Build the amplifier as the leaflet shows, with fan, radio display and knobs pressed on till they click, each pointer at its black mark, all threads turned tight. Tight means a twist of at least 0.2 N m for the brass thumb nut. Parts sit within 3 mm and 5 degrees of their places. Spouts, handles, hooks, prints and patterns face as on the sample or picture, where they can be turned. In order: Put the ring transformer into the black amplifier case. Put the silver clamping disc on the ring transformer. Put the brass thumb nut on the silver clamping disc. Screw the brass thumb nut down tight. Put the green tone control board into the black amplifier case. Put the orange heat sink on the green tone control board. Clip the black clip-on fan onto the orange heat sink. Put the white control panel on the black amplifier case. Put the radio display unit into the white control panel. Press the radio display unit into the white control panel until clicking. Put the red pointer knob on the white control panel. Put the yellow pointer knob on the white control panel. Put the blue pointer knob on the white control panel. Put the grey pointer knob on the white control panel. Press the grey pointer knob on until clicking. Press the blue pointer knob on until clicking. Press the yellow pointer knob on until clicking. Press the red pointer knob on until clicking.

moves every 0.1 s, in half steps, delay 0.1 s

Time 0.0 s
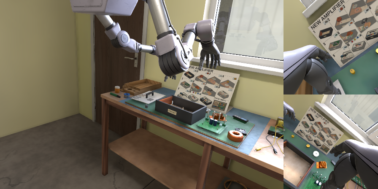C518 R588542513500600500565500576096t515488623i526605624m505606625r484606622l460602603e532525431 L558585608500600500435500424096t515512623i526395624m505394625r484394622l460398603e469517557

hold
L500500502
L497502506500496498500
L492504513503492496500
L485506522505488495500
L477508533507484491500
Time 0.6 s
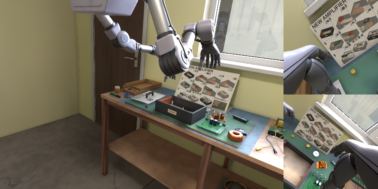C518 R588542513500600500565500576096t515488623i526605624m505606625r484606622l460602603e532525431 L557586610502600501438502422096t515512623i526395624m505394625r484394622l460398603e467518557

L470510540508480489500
L463512550510476485500
L458510555513472481500
L452510560515470478500
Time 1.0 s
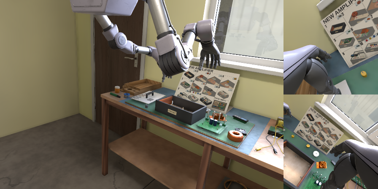C518 R588542513500600500565500576096t515488623i526605624m505606625r484606622l460602603e532525431 L551588620510599508451512414096t515512623i526395624m505394625r484394622l460398603e462521557

L446506561516470474500
L439502567516472472500
L437496566518474468500
L433492562519476464500
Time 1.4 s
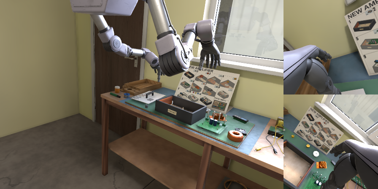C518 R588542513500600500565500576096t515488623i526605624m505606625r484606622l460602603e532525431 L540588633525594522473529408096t515512623i526395624m505394625r484394622l460398603e453526557

L430488557519480460500
L429484551518486458500
L430478543516492458500
L431472533514498455500
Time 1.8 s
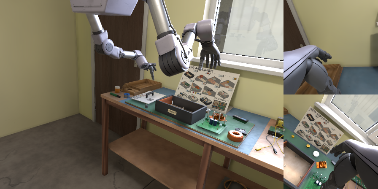C518 R588542513500600500565500576096t515488623i526605624m505606625r484606622l460602603e532525431 L526585646547580538496545411096t515512623i526395624m505394625r484394622l460398603e440531557

L440454524514508455500
L470414512524530457500
L506366497537552465500e449506501
L530348470541568479500
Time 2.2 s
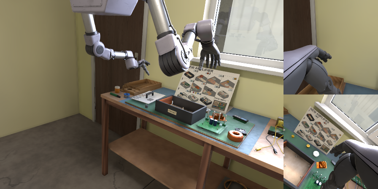C518 R588542513500600500565500576096t515488623i526605624m505606625r484606622l460602603e532525431 L518570650574555539500558418096t515512623i526395624m505394625r484394622l460398603e427533556

L531364446537572497500
L515394431529570512500
L496422427521566525500
L477452432513556538500
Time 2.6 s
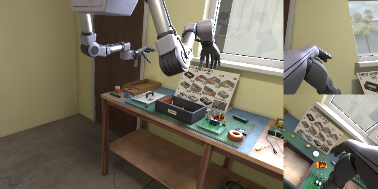C518 R588542513500600500565500576096t515488623i526605624m505606625r484606622l460602603e532525431 L523545638586550510464574443096t515512623i526395624m505394625r484394622l460398603e421533557

L459472444508544547500
L443486460503528555500
L429492474500514559500
L417492487498502558500
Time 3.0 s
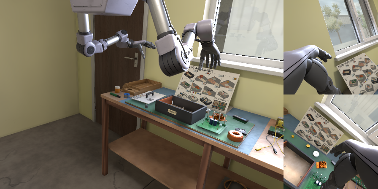C518 R588542513500600500565500576096t515488623i526605624m505606625r484606622l460602603e532525431 L512541626563577492427556461096t515512623i526395624m505394625r484394622l460398603e415532559

L410488496497490556500
L409484502497480552500
L408478506500474548500
L410474506500470542500
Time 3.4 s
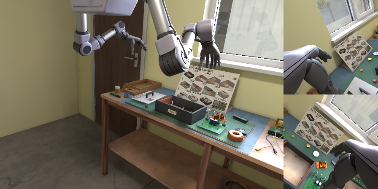C518 R588542513500600500565500576096t515488623i526605624m505606625r484606622l460602603e532525431 L492539625530595494415524453096t515512623i526395624m505394625r484394622l460398603e409531561

L418472507500468534500
L427472504501468526500
L437472504501470522500
L450476499502474518500
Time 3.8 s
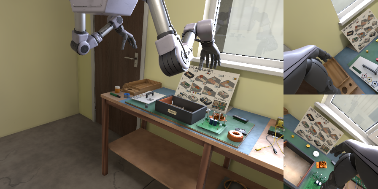C518 R588542513500600500565500576096t515488623i526605624m505606625r484606622l460602603e532525431 L474534627508600498425505434096t515512623i526395624m505394625r484394622l460398603e406531562

L462480499502480512500
L474486499501486508500
L486492500
L496496501500498502500
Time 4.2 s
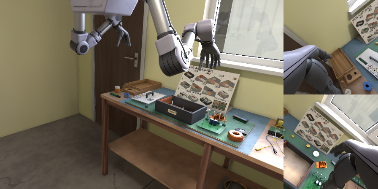C518 R588542513500600500565500576096t515488623i526605624m505606625r484606622l460602603e532525431 L466530627500600500435500424096t515512623i526395624m505394625r484394622l460398603e405530562

hold
hold
hold
R500506500 L500506500
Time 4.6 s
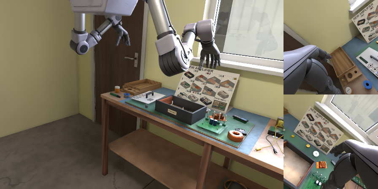C518 R588542513500600500565500576096t515488623i526605624m505606625r484606622l460602603e532525431 L466530627500600500435500424096t515512623i526395624m505394625r484394622l460398603e406530562

R500520500e498518500 L500520500e498518498
R500538500e498536500 L500538500e500536498
R500548500e498546500 L500548498e500546498
R500546500e498544500 L500546500e499544496
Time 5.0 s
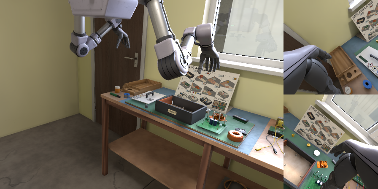C518 R588549513500600500565500576096t515488623i526605624m505606625r484606622l460602603e531531432 L466537627500600500435500424096t515512623i526395624m505394625r484394622l460398603e405536561

R500540500e502542500 L500542500e500544500
R500524500e506532499 L500524500e501534506
hold
hold
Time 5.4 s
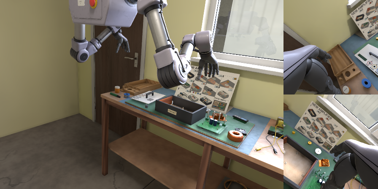C518 R588555513500600500565500576096t515488623i526605624m505606625r484606622l460602603e532538431 L466542627500600500435500424096t515512623i526395624m505394625r484394622l460398603e406543562

hold
hold
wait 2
Rr501492501l500499501
Rr503462496l504480506
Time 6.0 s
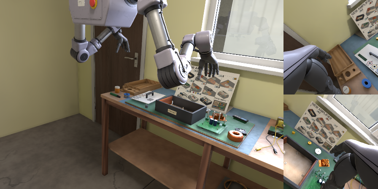C518 R588555513500600500565500576096t515488623i526605624m505606625r484604622l460602603e532537431 L466542627500600500435500424096t515512623i526395624m505394625r484394622l460398603e406543562

Rr505438470l511449497
Rr504449450l512440470
Rr501477457l507463452
Rr500496478l502488465
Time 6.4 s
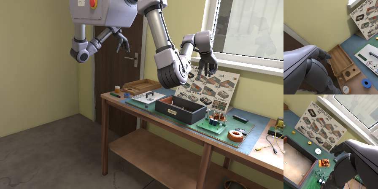C518 R588555513500600500565500576096t515488623i526605624m505606625r489540576l473537576e532537431 L466542627500600500435500424096t515512623i526395624m505394625r484394622l460398603e406543562

Rr500499493
Rr500500495l500500495
R508500501500502500500t500503501i500497501m500497500r500501496l500501497
R522500505500506500500t500505501i500495501m500495500
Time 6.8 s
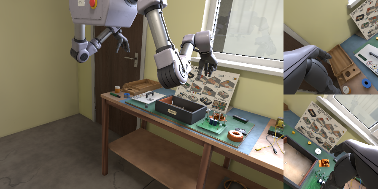C518 R589555513500600500566500575096t515488623i526605625m505606625r489540567l473537560e532537432 L466542627500600500435500424096t515512623i526395624m505394625r484394622l460398603e406543562

R547500510500512500500m500495500
R577500516500518500500t500504501i500495500m500495500
R603498518500524500500t500506501i500498500m500498500
R617498515500530498500t500519502i499492501m500492500r500500498l500500498
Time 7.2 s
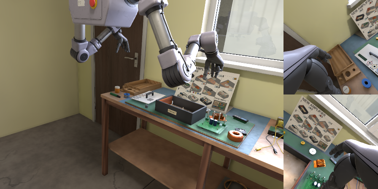C518 R603555516499600500574501567089t515495625i525598626m505599625r489540566l473537560e540537439 L466542627500600500435500424096t515512623i526395624m505394625r484394622l460398603e406543562

R623500500500534498500t500501500i500499500m500498500r500499500l500500499
R622500480500536498500t500507500i500495500m500494500r500500499l500500499
R602500447498532498500t500492498i500503499m500502500r500500501l500500501
R571500417498528498500t500494499
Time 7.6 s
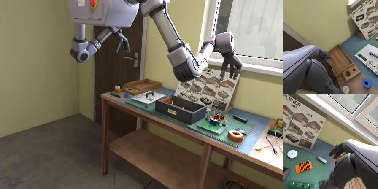C518 R627555513500600500588500548076t515503625i525594626m505594625r489540565l473537559e551532445 L466542627500600500435500424096t515512623i526395624m505394625r484394622l460398603e406543562

R541502390500522498500
R514502379500516498500
R498514381500512498500
R492538390500508500500
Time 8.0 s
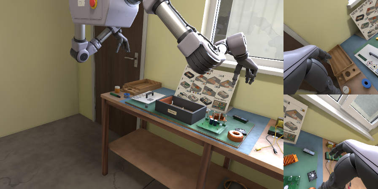C518 R632556489501600500593499536086t515496625i525597625m505597625r489540566l473537560e557511416 L466542627500600500435500424096t515512623i526395624m505394625r484394622l460398603e405543562

R491564414500506502500
R495584445
R495598475502502500500
R497602492
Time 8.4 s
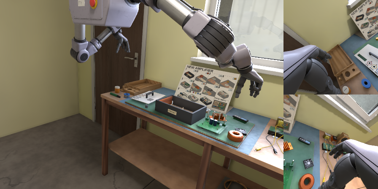C518 R631572476500600500594500534086t515496625i525597625m505597625r489540566l473537560e553508408 L466542627500600500435500424096t515512623i526395624m505394625r484394622l460398603e406543562

R500604498
R500604500
R498602502
R498602500
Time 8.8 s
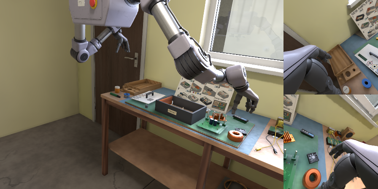C518 R631593476500600500594500534086t515496625i525597625m505597625r489540566l473537560e543527421 L466542627500600500435500424096t515512623i526395624m505394625r484394622l460398603e406543562

R500588502
R500564500
R500534500
R502514498
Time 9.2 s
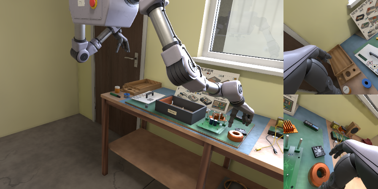C518 R631607476500600500594500534086t515496625i525597625m505597625r489540566l473537560e540533430 L466542627500600500435500424096t515512623i526395624m505394625r484394622l460398603e406543562

hold
R500500500
hold
R500502500500504500500
R500508500500510500500
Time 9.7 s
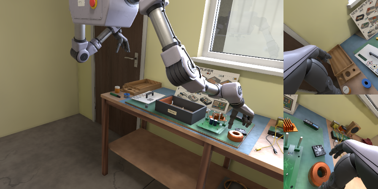C518 R631607476500600500594500533086t515496625i525597625m505597625r489540566l473537560e539534431 L466542627500600500435500424096t515512623i526395624m505394625r484394622l460398603e406543562

R500520500500520500500
R500536500498534500500
R502546502498536500500
R499548504500526500500
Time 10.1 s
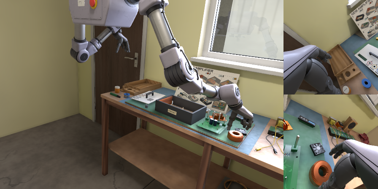C518 R631613476500600500599500516086t515496625i525597625m505597625r489540566l473537560e538537439 L466542627500600500435500424096t515512623i526395624m505394625r484394622l460398603e406543562

R500542502500514500500
R500532500
R500520500
hold
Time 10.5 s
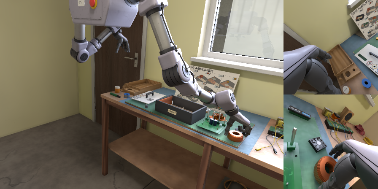C518 R631621477500600500600500507086t515496625i525597625m505597625r489540566l473537560e538539445 L466542627500600500435500424096t515512623i526395624m505394625r484394622l460398603e406543562

R500502500
R500500500
hold
Rt500502500i500496500m500497500
Rt500504500i499494500m500495500
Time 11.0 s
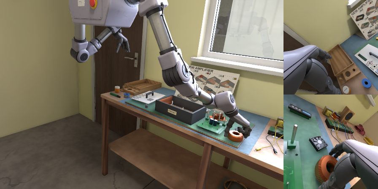C518 R631621476500600500600500507086t515496625i525597625m505597625r489540566l473537560e538539445 L466542627500600500435500424096t515512623i526395624m505394625r484394622l460398603e406543562

Rt500504500i499494500m500495500
Rt500504500i499494500m500495500
Rt500504500i499494500m500495500
Rt500504500i499494500m500495500
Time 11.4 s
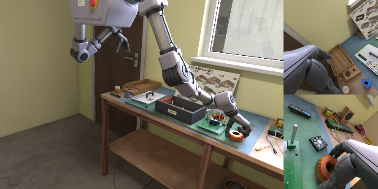C518 R631621476500600500600500507073t515501625i524589625m505590625r489540566l473537560e538539445 L466542627500600500435500424096t515512623i526395624m505394625r484394622l460398603e406543562

Rt500504500i500499500m500495500
Rt500499500i500499500m500499500
Rt500510500i500494500m500496499r500500499l500500499
Rt501522499i499488500m500491499r500500497l500500497
Rt501531497i499485499m500486498
Rt502529497i499485499r500500497l500500497
R500494500t502530497i499483499m500485498r500500497
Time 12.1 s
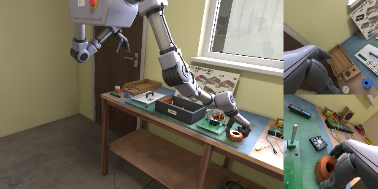C518 R631621476500600500600500507066t514505625i524586625m505587625r489540563l473538557e538539445 L466542627500600500435500424096t515512623i526395624m505394625r484394622l460398603e406543562

R500480500r500500497l500500498
R500454500r500500497l500500498
R497420504
R483400508500498500500t503531496r500501497l500501498
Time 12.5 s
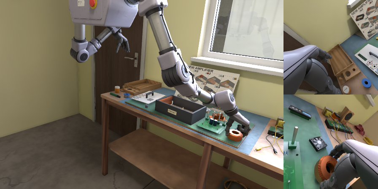C518 R630616476500600500600500507066t514505625i524585626m505586626r489540559l473538554e537538439 L466542627500600500435500424096t515512623i526395624m505394625r484394622l460398603e406543562

R455406516500496500500
R426426527500492500500
R401456533500490502500r500501499l500501499
R388480538500488502500
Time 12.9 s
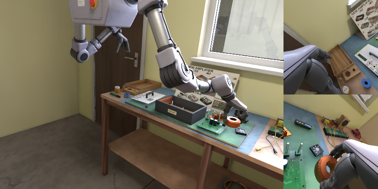C518 R619600480501600499599499511065t514505625i524585626m505586626r488541557l473538552e529536427 L466542627500600500435500424096t515512623i526395624m505394625r484394622l460398603e406543562

R382492541500488500500
R382496541502488500500t503530496m500485497r500501499l500501499
R380496541502488502500
R384496537500488502500
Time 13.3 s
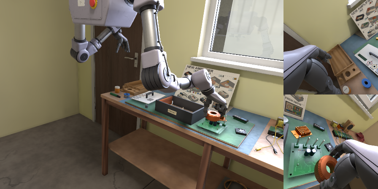C518 R594599488500600500598500519065t515505625i524585626m505586626r488542556l472540551e508541428 L466542627500600500435500424096t515512623i526395624m505394625r484394622l460398603e406543562

R390496538500488500500
R411496531502490500500
R441496520502494500500
R466496512500496502500
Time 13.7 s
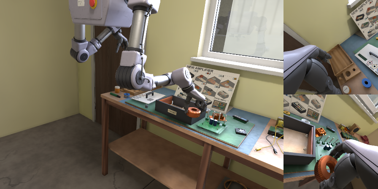C518 R573599495500600500596500526066t515505625i524585626m505586626r488543556l472540551e488542435 L466542627500600500435500424096t515512623i526395624m505394625r484394622l460398603e406543562

R487496506
hold
hold
hold
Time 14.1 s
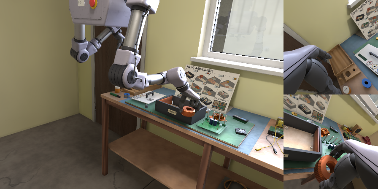C518 R570599496500600499596500527065t515505625i524585626m505586626r488543556l472540551e486542436 L466542627500600500435500424096t515512623i526395624m505394625r484394622l460398603e406543562

hold
hold
R502496500
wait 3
B502502500
B507508500
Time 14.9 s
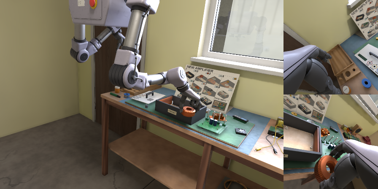C518 R570599496500600499596501527065t515505625i524585626m505586626r488543556l472540551e486542436 L466542627500600500435500424096t515512623i526395624m505394625r484394622l460398603e406543562

B514518500
B523529500
B530537500
B536544500
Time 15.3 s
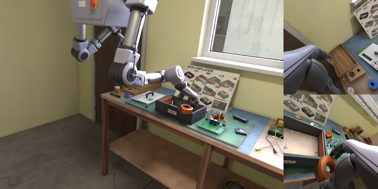C518 R568599510500600500596501527065t515505625i524585626m505586626r488543556l472540551e484542450 L463542640500600500435500424096t515512623i526395624m505394625r484394622l460398603e403543575

B540549500
B542552499
B541551499
B541550500
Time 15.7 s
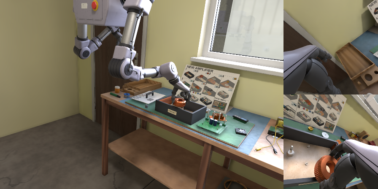C518 R563599536500600500596501527065t515505625i524585626m505586626r488543556l472540551e479542476 L459542666500600500435500424096t515512623i526395624m505394625r484394622l460398603e398543602

B538547500
B533540500
B526532500
B518522500
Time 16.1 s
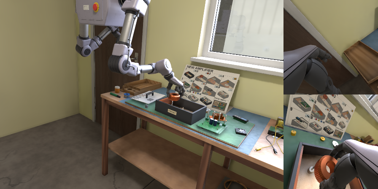C518 R559599558500600500596501527065t515505625i524585626m505586626r488543556l472540551e475542498 L455542689500600500435500424096t515512623i526395624m505394625r484394622l460398603e395543624

B509512500
hold
hold
hold
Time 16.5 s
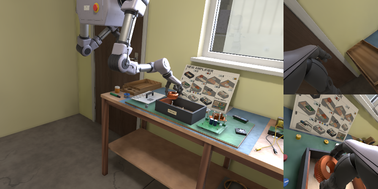C518 R558599562500600499596501527065t515505625i524585626m505586626r488543556l472540551e474542502 L454542692500600500435500424096t515512623i526395624m505394625r484394622l460398603e394543628

L502500500
hold
hold
hold
R504504501
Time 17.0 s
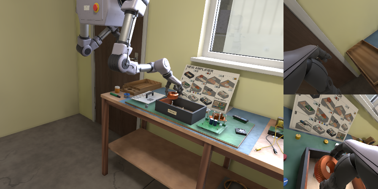C518 R558599562500600500596501527065t515505625i524585626m505586626r488543556l472540551e474542501 L454542692500600500435500424096t515512623i526395624m505394625r484394622l460398603e394543627

R506518501498498498500
R506536501
R504548503
R504552503
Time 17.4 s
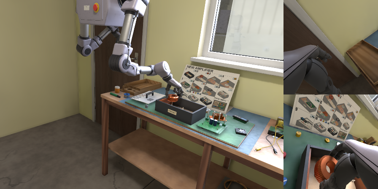C518 R559606562500600499596500528065t515505625i524585626m505586626r488543556l472540551e475543503 L454542692500600500435500424096t515512623i526395624m505394625r484394622l460398603e394543628

R502550500
R502534500
R500522500
R502512500
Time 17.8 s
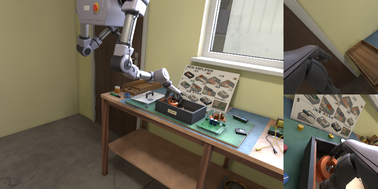C518 R559615562501600499596500528065t515505625i524585626m505586626r488543556l472540551e477544505 L454542692500600500435500424096t515512623i526395624m505394625r484394622l460398603e394543628

R502512500
R502510500
R502508500
hold
